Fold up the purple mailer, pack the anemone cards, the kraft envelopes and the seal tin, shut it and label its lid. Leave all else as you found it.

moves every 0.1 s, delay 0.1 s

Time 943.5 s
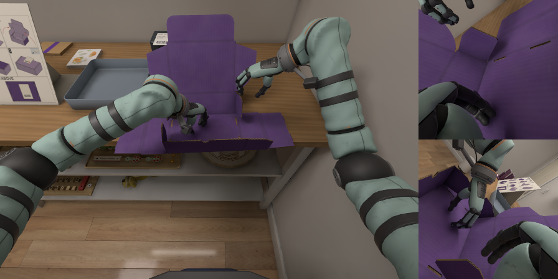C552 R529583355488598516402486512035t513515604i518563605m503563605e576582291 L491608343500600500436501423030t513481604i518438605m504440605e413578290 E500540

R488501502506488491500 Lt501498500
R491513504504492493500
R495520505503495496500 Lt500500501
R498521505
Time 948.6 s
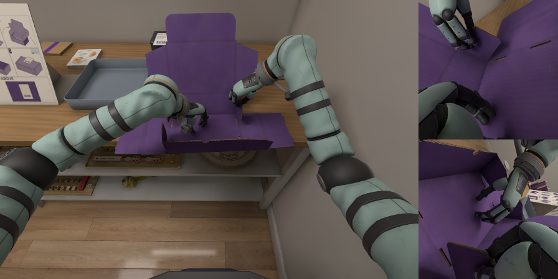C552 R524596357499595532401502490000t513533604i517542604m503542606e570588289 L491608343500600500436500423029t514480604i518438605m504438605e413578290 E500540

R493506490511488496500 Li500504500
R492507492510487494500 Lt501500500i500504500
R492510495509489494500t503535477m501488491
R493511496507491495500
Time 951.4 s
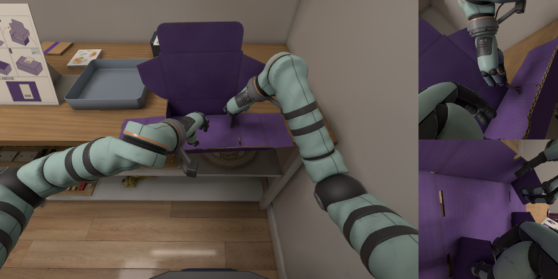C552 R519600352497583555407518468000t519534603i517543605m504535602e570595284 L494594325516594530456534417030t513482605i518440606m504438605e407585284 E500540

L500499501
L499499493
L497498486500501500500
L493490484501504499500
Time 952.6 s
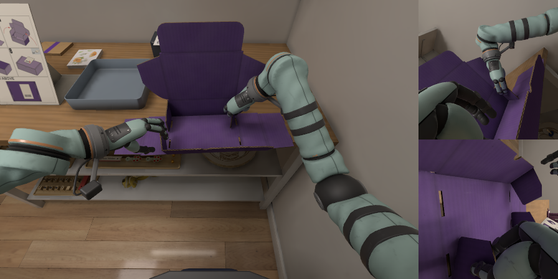C552 R520600352497583555407518468000t519534603i517543605m504535602e570595284 L467587312539587531432549445030t512482605i518440606m504438605e373567254 E500540

L476506500503506496500e492459482
L481506502502503497500
L482506504502502498500e497509486
L483506503502503498500e497531482
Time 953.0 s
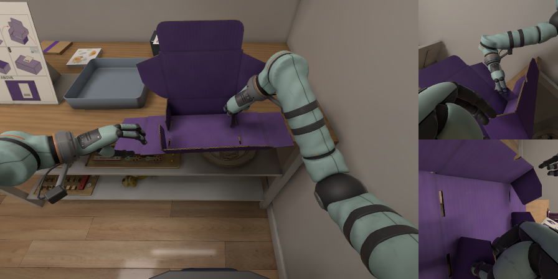C552 R519599352497583555407518468000t519534603i517543605m504535602e570595284 L456589312546583531431555453030t512482605i518440606m504438605e367548242 E500540

L478508502502503496500e500550475
L464514504503504494500e506566467
L454520506505505492500e514568469
L451523507506505491500e522564477
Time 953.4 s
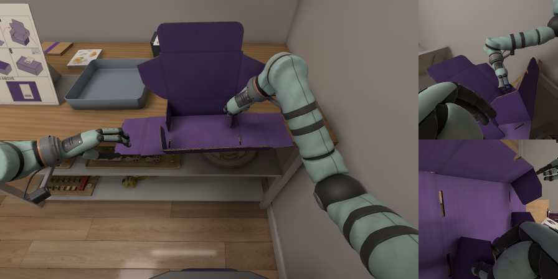C552 R519600352497583555407518468000t519534603i517543605m504535602e570595284 L443594314554578531433562460030t512482605i518440606m504438605e367569231 E500540

L454526506506503491500e529561486
L459533504506500491500e536558491
L467541503505498491500e540553497
L480547504504497492500e541544503
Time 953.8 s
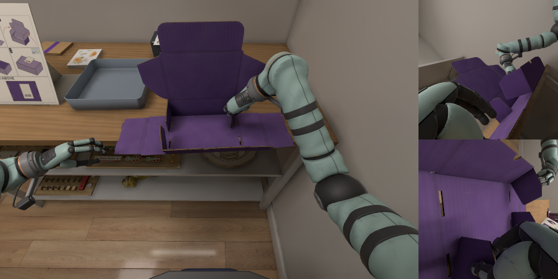C552 R520600353497583555407518468000t519534603i517543605m504535602e570595284 L423607316565566537442575468030t512482605i518440606m504438605e379596223 E500540

L495547507503496494500e539536509
L511539510502497496500
L521527511501498498500
L526512511
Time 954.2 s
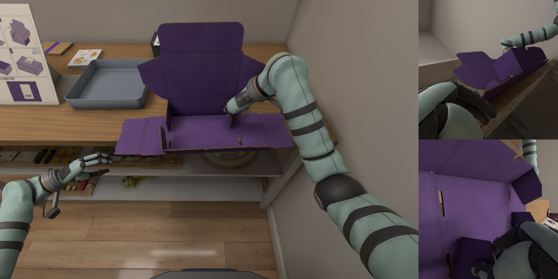C552 R520600353497583555407518468000t519534603i517543605m504535602e570595284 L421624319570557543451582470030t512482605i518440606m504438605e396612226 E500540

L523502508
L513499504
hold
hold
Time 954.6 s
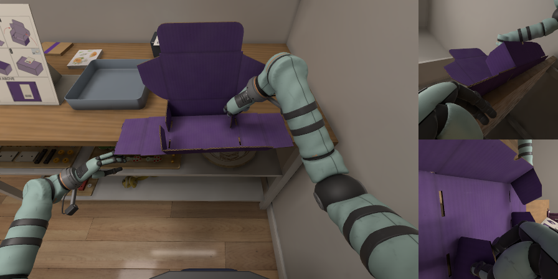C552 R519600353497583555407518468000t519534603i517543605m504535602e570595284 L430627322569557544452582469030t512482605i518440606m504438605e400615228 E500540

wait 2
L501499501
hold
L500499501
hold
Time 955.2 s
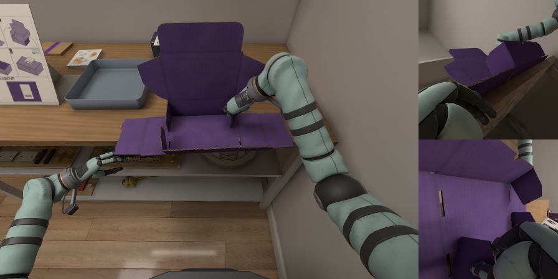C552 R519600353497583555407518468000t519534603i517543605m504535602e570595284 L430627322569557544452582469030t512482605i518440606m504438605e400615228 E500540

hold
L500498488t500497500i500503500m500501501
L501495476500500501500t500494500i500506500m500504501
L508486471498500503500t500494500m500505500
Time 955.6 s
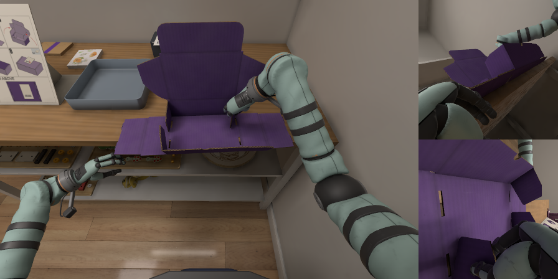C552 R519600352497583555407518468000t519534603i517543605m504535602e570595284 L429627319569558544451582469028t513481605i518441606m504439605e400615226 E500540

L517477472495499506500t500494500i500506500m500506500
L525468479493499509500t500495500i500506500m500506500
L532462486492499511500t500495500i500506500m500505500
L536461489492498512500t500495500i500506500m500506500
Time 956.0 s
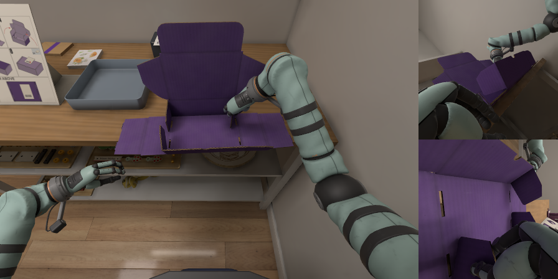C552 R519600353497583555407518468000t519534603i517543605m504535602e570595284 L437616308561569540443573462014t513474605i518449606m504446606e396612213 E500540

L538463490492498512500t500494500i500507500m500506500
L544470494492498511500t500494500i500507500m500506500e474477528
L549480497493498509500t500494499m500506499e490492540
L552487500494497507500t500495499m500506499e507507547
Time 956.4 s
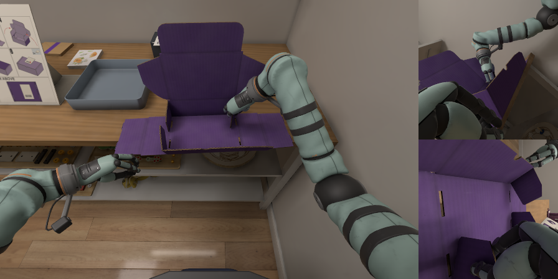C552 R519600353497583555407518468000t519534603i517543605m504535602e570595284 L455603304546583533433556452000t513467605i518456606m504453606e383600219 E500540

L553491503495497507500t500494498i499505498m500502499e522517552
L553494506496497506500t502481492i498513494m500505497e534522554
L553497508497496505500t502487496i499508497m500502499e543522551
L552501511497495503500t502496499i500501500m500499501e550521545
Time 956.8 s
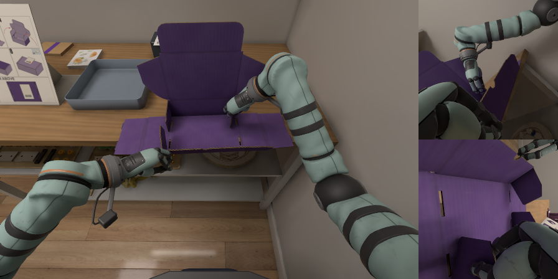C552 R519600353497583555407518468000t519534603i517543605m504535602e570595284 L477600305536589529431546445000t511464604i518461604m503457604e391606240 E500540

L551503514498495502500m500500501e553518537
L545501516499496502500t502497499i499500500e549511532
L537497517499496502500
L525494518i500502499
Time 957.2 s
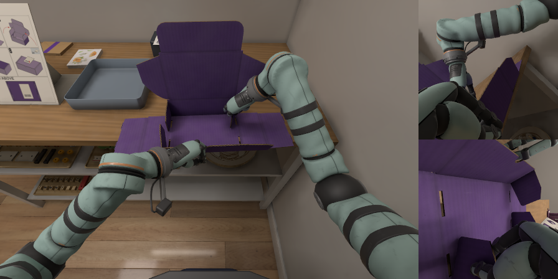C552 R519600352497583555407518468000t519534603i517543605m504535602e570595284 L497601310532590529433543439000t511464604i518458606m503457605e412613256 E500540

L514492518
L506493515
L502494512
L500495512m500499500
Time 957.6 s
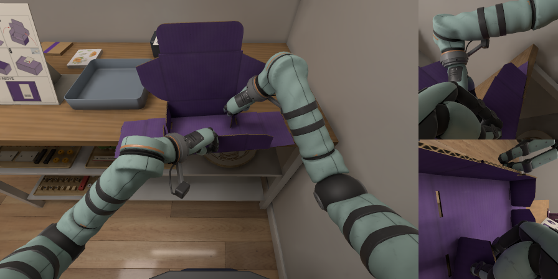C552 R519600352497583555407518468000t519534603i517543605m504535602e570595284 L503598317531591529434542438000t512464604i519458605m504459605e420612264 E500540

L499496512
L499497508
hold
hold
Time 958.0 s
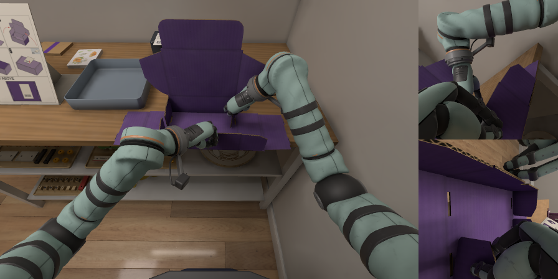C552 R520600353497583555407518468000t519534603i517543605m504535602e570595284 L502597320531591529434543438000t512465604i519458605m504461603e421610267 E500540

L501500502
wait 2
L501501498
L500502495
L500503492
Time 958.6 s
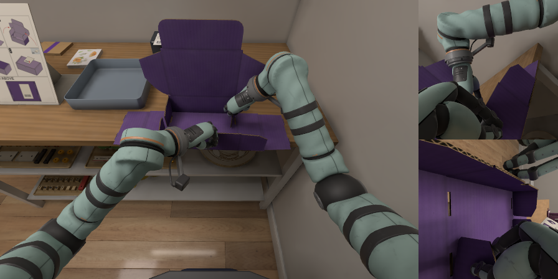C552 R519600353497583555407518468000t519534603i517543605m504535602e570595284 L502597319531590529434543438000t512464604i519458605m504458604e421610267 E500540

L500502491
hold
L500500498
hold
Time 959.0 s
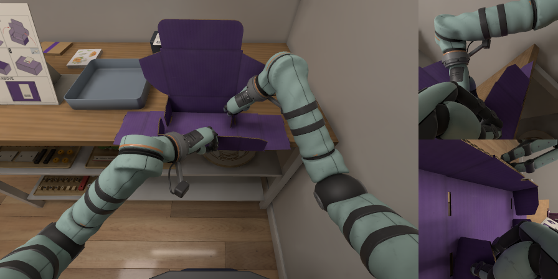C552 R519600352497583555407518468000t519534603i517543605m504535602e570595284 L502598317531591529434542438000t512464604i519458605m503457605e420611265 E500540

hold
L495499492t501497499
L487499483500501500500t500507501i501493502m500491502
L475499482501503499500t500524502i501477503m500477503
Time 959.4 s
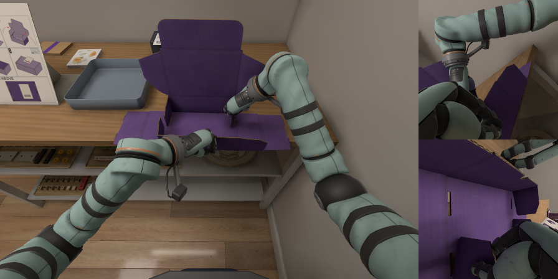C552 R519600352497583555407518468000t519534603i517543605m504535602e570595284 L500598314531591529434542438000t512464604i519457605m503457605e419612263 E500540

L463498485502506498500t500535500i501470501m500469500
L455498487502508497500t501530499i500472498e450489468
L451498489502508497500i498482497m500484498e449484462
L450499491503507496500t500507499e451479457
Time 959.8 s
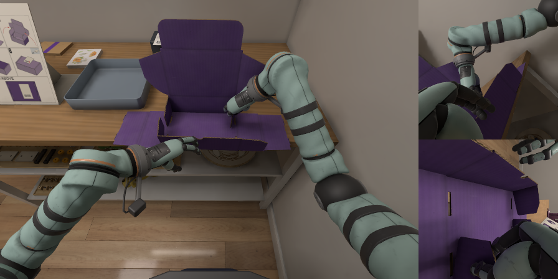C552 R519600352497583555407518468000t519534603i517543605m504535602e570595284 L484597307537589529430546446057t512496605i520427607m503427606e403610253 E500540

L450501494503507495500e457477454
L449503496503506494500i499500500e466478453
L448504499504504493500e477483455
L449509502505503492500e492495459
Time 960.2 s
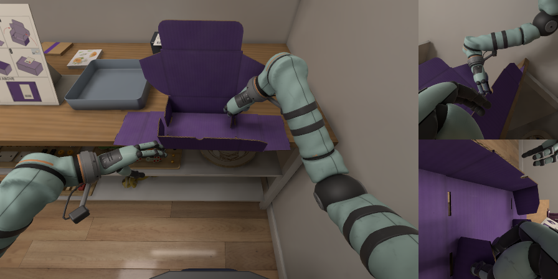C552 R520600353497583555407518468000t519534603i517543605m504535602e570595284 L462598305546584529429554455066t512500604i518421605m503421605e384601233 E500540

L451514505506502491500e506508466
L453520507506501490500e516517474
L455524509506500490500
L458528509507499490500
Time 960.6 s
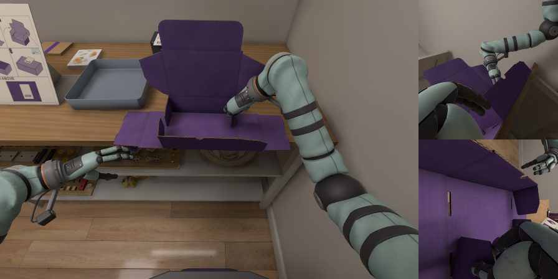C552 R519600353497583555407518468000t519534603i517543605m504535602e570595284 L441605307558574534437568462066t512500604i517422606m503421605e385603218 E500540

L462531509507499490500
L475538508506498491500
L488543509504497492500
L497533516503498495500
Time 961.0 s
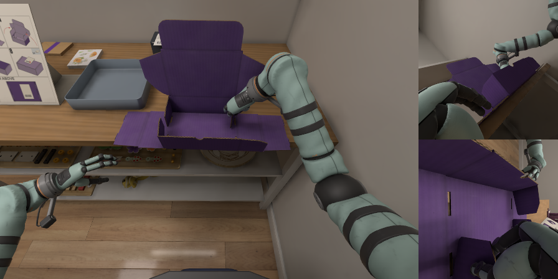C552 R520600353497583555407518468000t519534603i517543605m504535602e570595284 L428620311568560542449580468066t512500604i517422606m503421605e394611217 E500540

L501518524501500498500
L503507527500502500500
L503501525
L502499516
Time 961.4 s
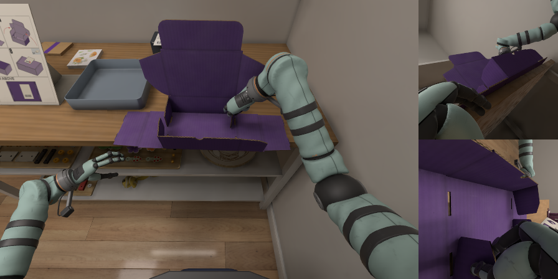C552 R519600353497583555407518468000t519534603i517543605m504535602e570595284 L428627322571557542451582471066t512500604i517422606m503421605e399615227 E500540

L501498505500500501500
hold
hold
R502506499 L498499501500502500500
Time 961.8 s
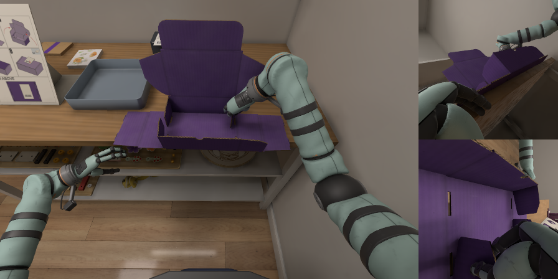C552 R519600353497583555407518468000t519534603i517543605m504535602e570595284 L428627324570557542451582471066t512500604i517422606m503421605e399614231 E500540

R502506497 L495499502500505500500
R502506496
R502506494 L499499500
R502506493
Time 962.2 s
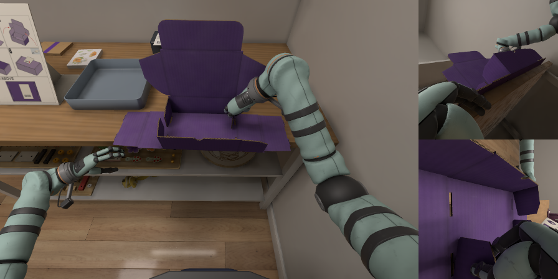C552 R520600351497583555407518468000t519534603i517543605m504535602e571596283 L427627324572557539450582473066t512500604i517422606m503421605e398613234 E500540

R502506494
hold
R502506499
hold
hold
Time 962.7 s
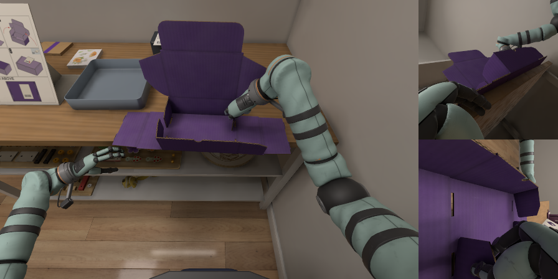C552 R520600350497583555407518468000t519534603i517543605m504536602e572597283 L427627324572557539450582473066t512500604i517422606m503421605e398613234 E500540

hold
hold
L501498499
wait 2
L496496490499501501500
L491492481499501502500
L493481482497499506500
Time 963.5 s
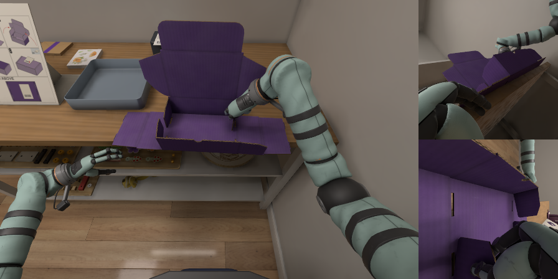C552 R520600349497583555407518468000t519534603i517543605m504536602e572597282 L425626321572558538448581473066t512500604i517422606m503421605e397612232 E500540

L499470489494497510500
L506465496492495513500
L509465503492494513500
L511471511491494513500
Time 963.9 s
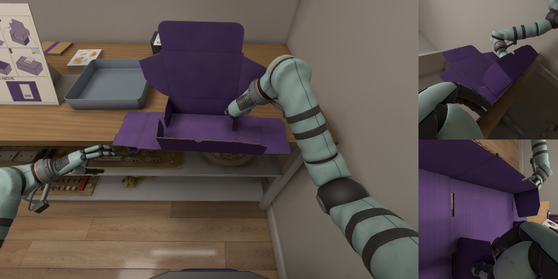C552 R520600350497583555407518468000t519534603i517543605m504536602e572597283 L425615318559573536438569462066t512500604i517422606m503421605e389606224 E500540

L513477518491494513500
L514483523491494512500
L515487526490494512500
L516487528490493512500
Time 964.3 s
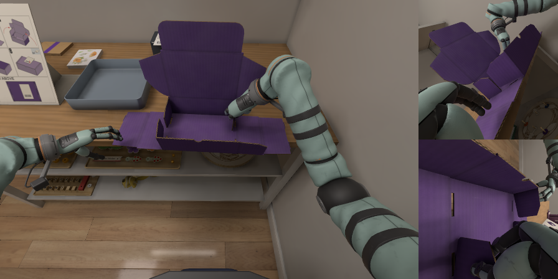C552 R520600350497583555407518468000t519534603i517543605m504536602e572597283 L430607326540587528430549448066t512500604i517422606m503421605e379594232 E500540

L516487528491493512500
L515489529491493512500
L515491530490493513500
L517493533489493512500
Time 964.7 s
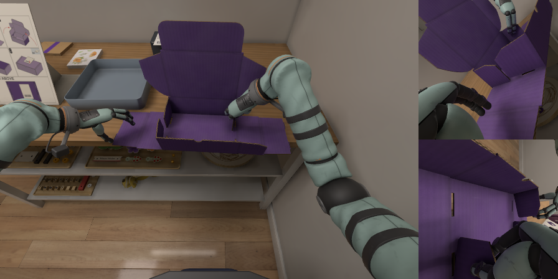C552 R520600350497583555407518468000t519534603i517543605m504536602e572597282 L436603338521596518429528435066t512500604i517422606m503421605e376581250 E500540

L519496536489493512500
L520499539489493512500
L520501539489494511500
L516506531492495509500
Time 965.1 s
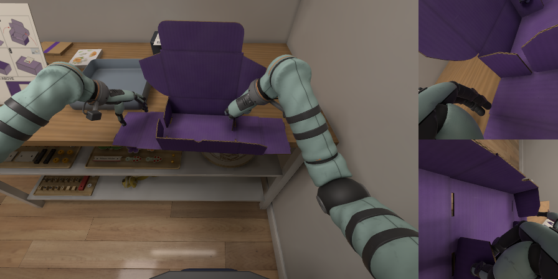C552 R520600349497583555407518468000t519534603i517543605m504536602e572597282 L443602353503600502434504425066t512500604i517422606m503421605e386573272 E500540

L512510521495496506500
L507512510497498503500
L503513501
L501508495
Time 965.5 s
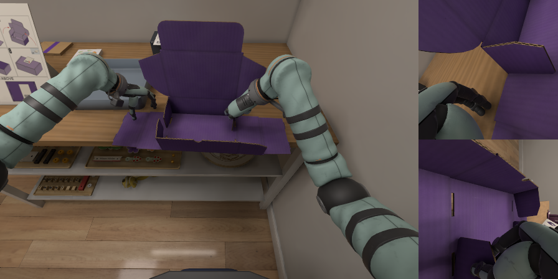C552 R520600349497583555407518468000t519534603i517543605m504536602e572597282 L447607361496600494438493422066t512500604i517422606m503421605e397572283 E500540

L500502491
L500501489500499501500
L501501490499498501500
L500501490499497500500i501501500m501502500
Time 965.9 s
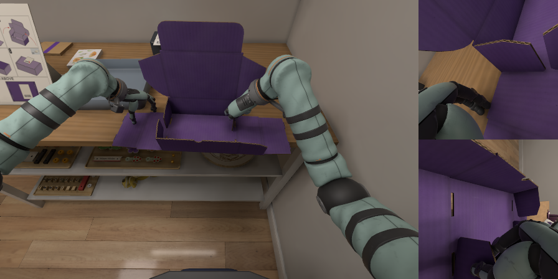C552 R520600349497583555407518468000t519534603i517543605m504536602e572597282 L446608358496600496439494421068t512500604i517420605m503420605e395573281 E500540

L500501489499497500500
L500501489499497500500m501502500
L500499490499497500500i501503500
L498492493500499499500m500502500
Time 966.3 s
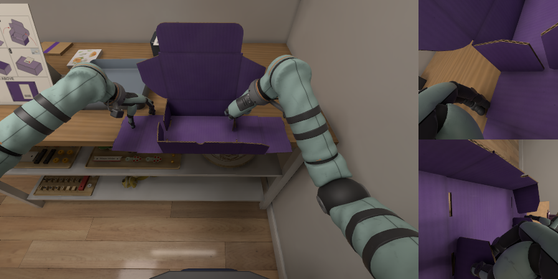C552 R520600349497583555407518468000t519534603i517543605m504536602e572597282 L446608354496600495442494418068t512500604i517419605m504421605e392573279 E500540

L495485496502501498500i501504500m499500500
L490485491507504494500i501501500
L486489482511507491500i500499500
L484491478512508490500
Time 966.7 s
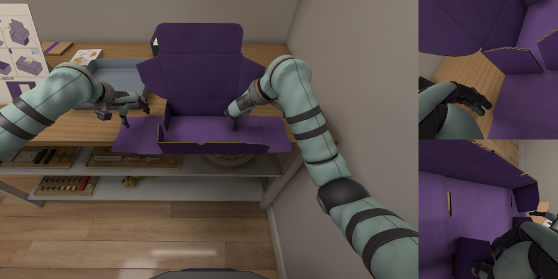C552 R520600349497583555407518468000t519534603i517543605m504536603e572597282 L443603350503600503440504420066t512500604i518423605m503422605e387572274 E500540

L484491477512508489500
L485494476512507489500
L486496475512507489500e486515458
L487500472511508488500
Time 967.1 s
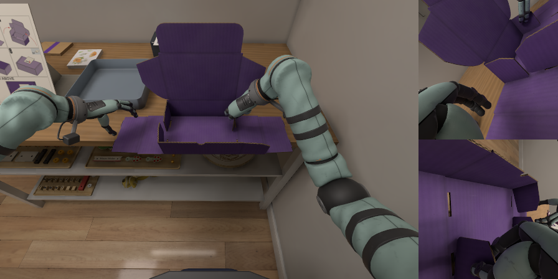C552 R520600349497583555407518468000t519534603i517543605m504536603e572597283 L437600341518597518435525429066t512500604i518421605m503422605e376575257 E500540

L488504470510508488500
L489506469510508488500
L489507468510508488500
L489508467510508487500
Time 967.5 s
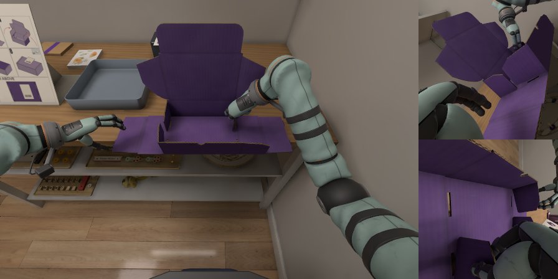C552 R520600350497583555407518468000t519534603i517543605m504536603e572597283 L432601327539586531434550444066t512500604i518421605m503422605e374584237 E500540

L489510467511508487500
L491517470511506487500
L493526474510505486500
L495537481509503487500
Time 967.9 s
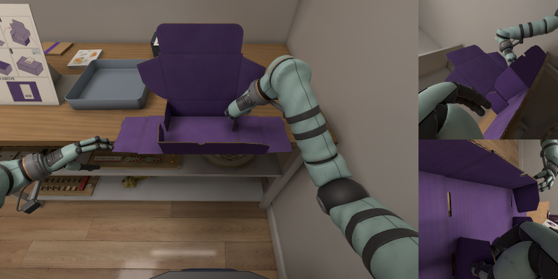C552 R520600350497583555407518468000t519534603i517543605m504536603e572597283 L427607314558571540441570460066t512500604i518421605m503422605e382599220 E500540

L497545489507501489500
L500542502504501493500
L502532515502502496500
L504517523501502499500
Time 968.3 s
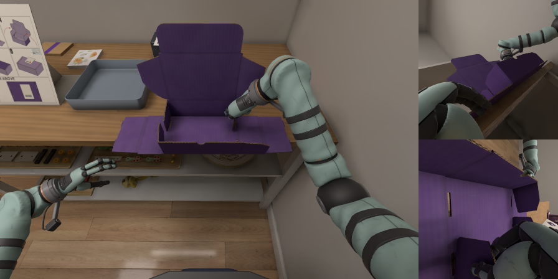C552 R520600350497583555407518468000t519534603i517543605m504536603e572597283 L426624312569558544451582469066t512500604i518421605m503422605e395612216 E500540

L505505524500502501500
L503499515
L501498505
L501498500499500500500
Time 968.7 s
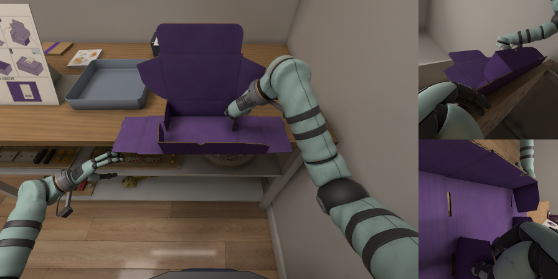C552 R520600349497583555407518468000t519534603i517543605m504536602e572597283 L427627320570557543451582471066t512500604i518421605m503422605e397613227 E500540

L501498500
hold
hold
hold
L500492506500501500500
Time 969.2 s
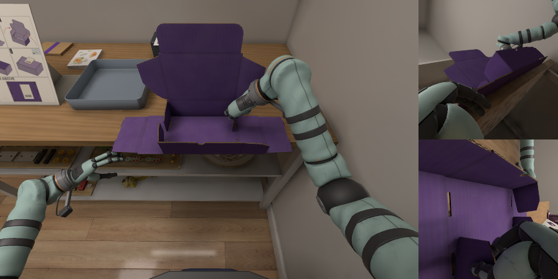C552 R520600350497583555407518468000t519534603i517543605m504536603e572597283 L428627320570557542451582470066t512500604i518421605m503422605e397613227 E500540

L500483511500502500500
L501473508500502501500
L501466504500503502500
L503464505499506503500
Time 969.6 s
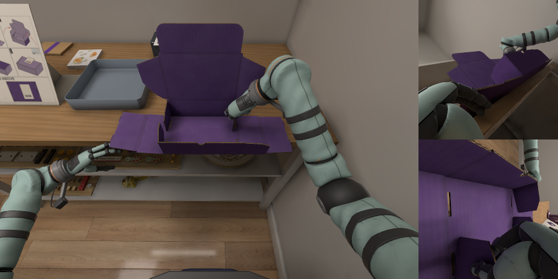C552 R520600349497583555407518468000t519534603i517543605m504536602e572597283 L427619323571558540449581472066t512500604i518421605m503422605e395611230 E500540

L506464509499509504500
R501503502 L509465513501511506500m501499500
R500501502 L511467516504511507500
R500498502 L514469517506510507500m500498500
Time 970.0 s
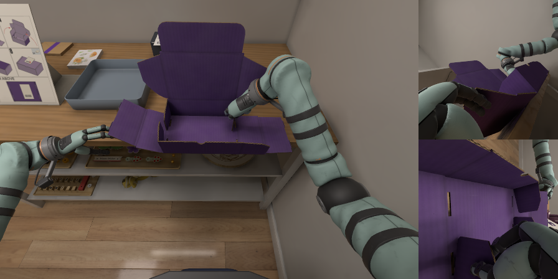C552 R520600350497583555407518468000t519534603i517543605m504536602e572597283 L430604327571563530440577480066t512500604i518421605m504422605e388603239 E500540

R500497502 L518471517506510508500
R500497501 L521473516506510509500
L523474515507510509500
L526476513508510510500
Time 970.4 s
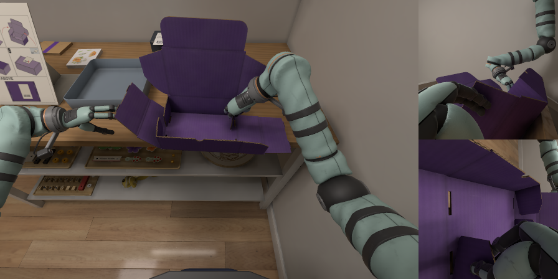C552 R520599350497584555407518468000t520535603i517544605m504535602e572595283 L438592334567569526429570497066t512500604i518421605m504422605e387595253 E500540

R501498498 L528478512508509511500
L531482509509508510500
L533486506509506509500
L531492504507503506500
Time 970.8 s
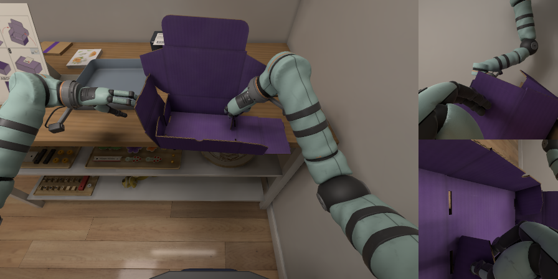C552 R520599350497584555407518468000t520535603i517544605m504535602e572595283 L450584339560576526420558516066t512500604i518422605m504421605e390588266 E500540

L529497504504501503500
L526502504504500501500m500501500
L524507504504500500500
L521513504505500500500
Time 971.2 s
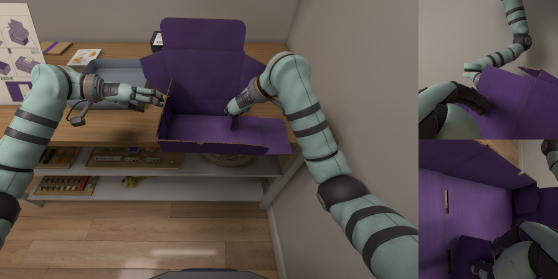C552 R520599350497584555407518468000t520535603i517544605m504535602e572595283 L462584342557576531418553522066t512500604i518423605m503421605e396588272 E500540

L518516504505499500500i499498500
L515518504505499502500
L511518504505498503500i499499501
Rt497533478 L506511502i500500501
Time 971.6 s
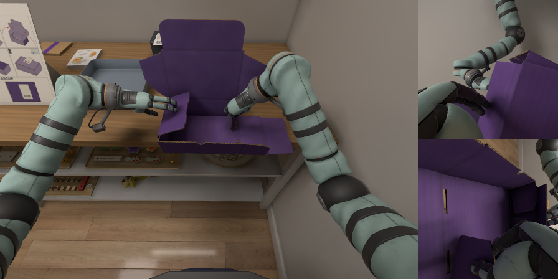C552 R520599350498584555407518468000t520535603i517544605m504535602e571595283 L469592344556574536417550525067t512500604i517420605m503421605e402593273 E500540

hold
L501500499500500501500i501503500
L501500499
Li501503500
